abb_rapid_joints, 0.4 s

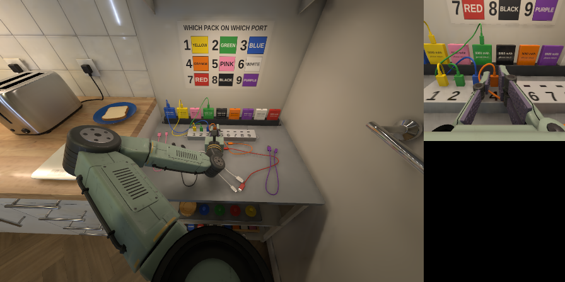R joints -56 104 123 132 17 -74 56, 803 -9 56, 100 -3 -8, -3 -100 1, 16. Torso joints 595. Base. Head 1 45. Camera 238 1 528, 71 1 -70, 1 -100 0
MoveAbsJ [-55.5,104.3,122.9,131.8,16.5,-74.1,55.6], vmax, fine, tool0;
g_MoveTo 15.8;
Set_torso [595.0];
Set_base [0.0,0.0,0.0];
Set_head [0.6,44.5];

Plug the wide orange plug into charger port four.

MoveAbsJ [-55.6,104.2,122.9,131.9,17.1,-74.5,55.6], vmax, fine, tool0;
g_MoveTo 30.8;
Set_base [0.0,0.1,0.0];
Set_head [0.5,44.5];
